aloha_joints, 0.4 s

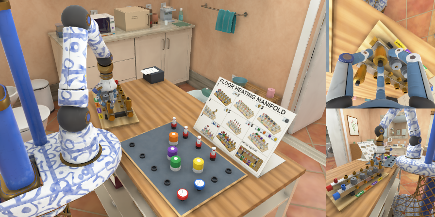R joints -52 20 -1 120 1 40 -39, 303 299 121, -1 0 -100, 3 100 0, 42, tips 0 -29 147, 25 15 147, -25 15 147. Torso joints 593. Base. Camera -97 -818 801, 47 71 -52, 84 -54 1
[-0.901, 0.351, -0.019, 2.091, 0.020, 0.703, -0.675, 0.29, 0.000, -0.029, 0.147, 0.025, 0.015, 0.147, -0.025, 0.015, 0.147, 0.593, 0.000, 0.000, 0.000]

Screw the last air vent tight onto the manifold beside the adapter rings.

[-0.768, 0.350, 0.134, 2.097, -0.063, 0.695, -1.259, 0.21, 0.000, -0.021, 0.147, 0.020, 0.011, 0.147, -0.019, 0.011, 0.147, 0.593, 0.000, 0.000, 0.000]
